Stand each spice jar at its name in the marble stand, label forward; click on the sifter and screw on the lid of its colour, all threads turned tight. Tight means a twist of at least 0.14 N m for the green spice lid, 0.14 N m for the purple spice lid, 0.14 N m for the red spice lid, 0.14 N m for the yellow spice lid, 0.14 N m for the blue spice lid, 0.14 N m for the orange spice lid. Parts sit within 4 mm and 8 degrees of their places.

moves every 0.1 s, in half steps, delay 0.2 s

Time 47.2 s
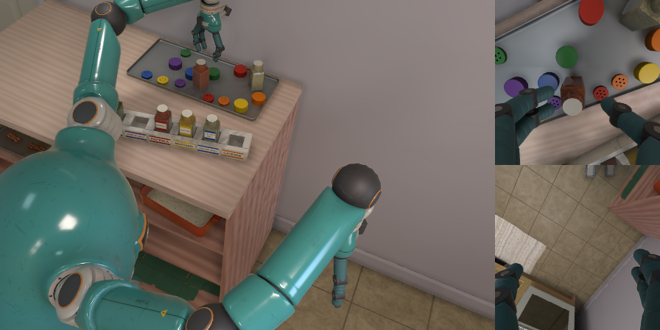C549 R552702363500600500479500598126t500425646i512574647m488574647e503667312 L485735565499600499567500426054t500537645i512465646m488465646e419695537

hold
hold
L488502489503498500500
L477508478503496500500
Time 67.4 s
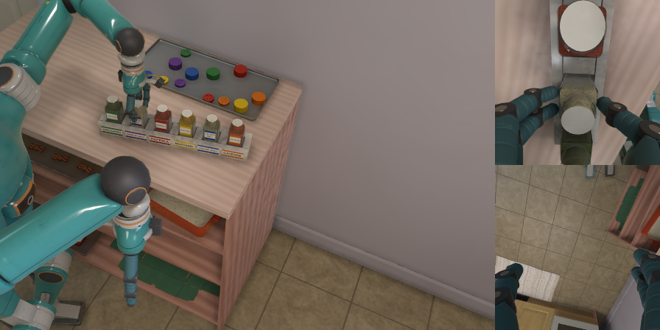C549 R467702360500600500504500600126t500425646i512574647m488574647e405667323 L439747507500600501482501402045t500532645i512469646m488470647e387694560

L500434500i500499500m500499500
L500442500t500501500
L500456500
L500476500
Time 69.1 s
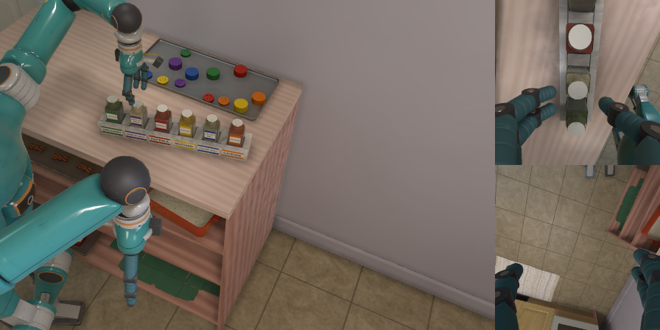C549 R466702360500600500504500600126t500425646i512574647m488574647e405667323 L439730507500600501482501402051t500535646i512467647m488466647e389691558

Lt500530497i500470497m500471497
Lt500520496m500482496
hold
Lt500503499
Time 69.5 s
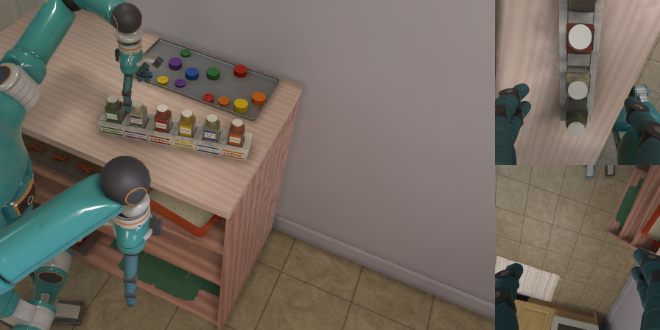C549 R466702360500600500504500600126t500425646i512574647m488574647e405667323 L439730507500600501482501402122t500570647i512431648m488431648e389691558

hold
L509496505500498500500t500491500i500508500m500509500
L523490513500492500500t500488500i500512500m500512500
L543494524500486500500t500489500i500511500m500512500
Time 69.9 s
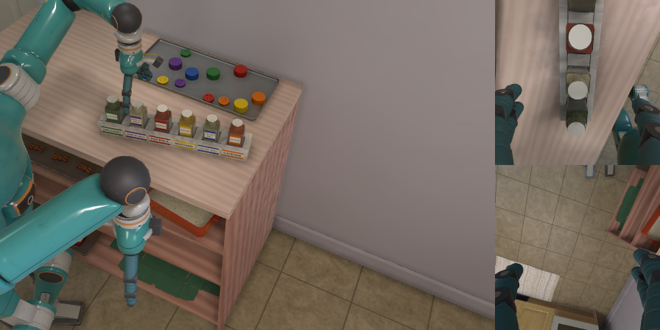C549 R466702360500600500504500600126t500425646i512574647m488574647e405667323 L439730507500600501482501402126t500575646i512427647m488427646e389691558

L565504539500480500500t500492499i500510499m500511499e518496492
L581514548500474500500t500493500i500510500m500511500e524494489
L587520551501472499500t500494500i500511500m500512500
L591526552501470499500t500494500i500512500m500513499
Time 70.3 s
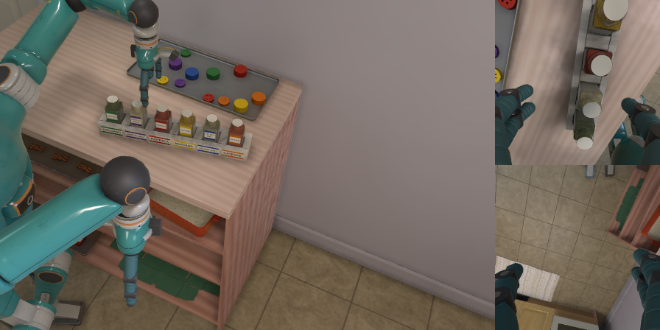C549 R466702360500600500504500600126t500425646i512574647m488574647e405667323 L450730514500600500495500400102t500561646i512442647m488443646e392691557

L594530555501470499500t500493500i500511498m500512495
L595532556500470497500t500492500i500511493m500512490
L595536556500468497500t500492500i500512487m500513486
L595542556501468499500t500491497i500512486m500511489
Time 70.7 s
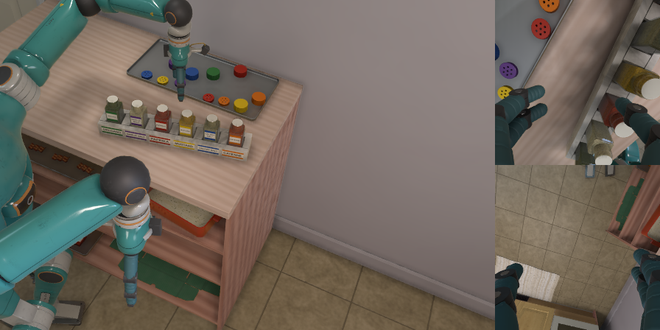C549 R467702360500600500504500600126t500425646i512574647m488574647e405667323 L470736525499600500517500402079t500553646i512456646m488458644e401691553

L594548555501470499500t500491493i500510490m500503493e565514457
L585554549501474499500t500491490i500503496m500502498
L572562543501478499500t500488486i500503498m500502499
L552562529501484499500t500489490i500501500
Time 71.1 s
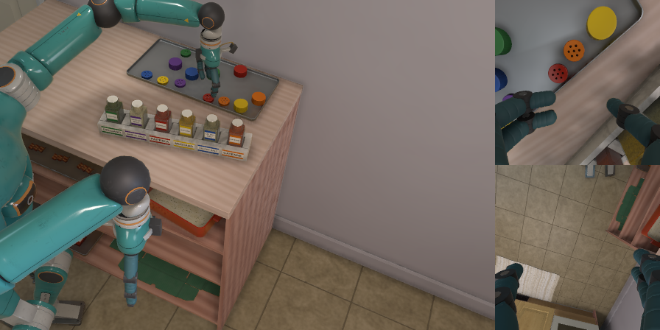C549 R467702360500600500504500600126t500425646i512574647m488574647e405667323 L490745537499600499540500408055t500542642i512470631m488470631e415694545

L529552516501490499500t500494499i500504499m500503499
L512532505t500506505i500501500m500501500
L503514500t500502500
Lt500498496
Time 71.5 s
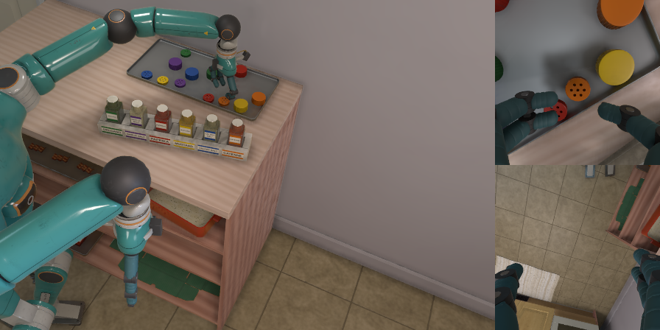C549 R467702360500600500504500600126t500425646i512574647m488574647e405667323 L499758543499600500549500413041t500531632i512472630m488472630e425701538

Lt500495495
Lt500499499i500501500m500502500
Lt500494497i500505498m500506498
Lt500499499i500499500m500499500
L501506501
